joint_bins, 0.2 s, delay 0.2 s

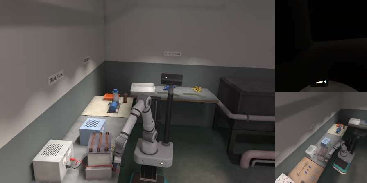R joints 20 17 113 -14 44 64, 505 -206 54, 5 -20 -98, -97 -26 0, 14. Torso joints 339. Base. Camera 1695 119 1048, -94 -14 -31, -16 99 4

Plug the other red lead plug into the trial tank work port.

128 128 128 128 128 128 55 128 128 128 128
